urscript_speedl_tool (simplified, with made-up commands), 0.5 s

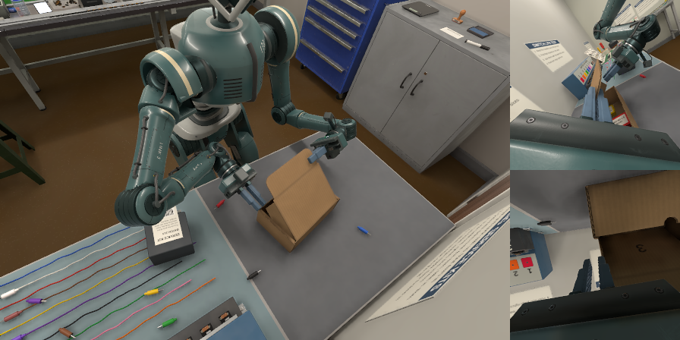R 74 694 400, 70 25 -67, 68 6 73, 13. L 231 633 534, -71 0 -70, -44 78 45, 2. Base. Camera 813, 7 79 60, 100 -9 0

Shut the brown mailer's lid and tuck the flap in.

right: speedl(in_tool([-0.054, -0.099, 0.146, -0.49, 0.69, -0.79]), a=5)
right: rq_move(224)
left: speedl(in_tool([0.000, 0.000, 0.000, 0.00, 0.00, 0.00]), a=5)
left: rq_move(255)
set_base([0.000, 0.000, 0.000])
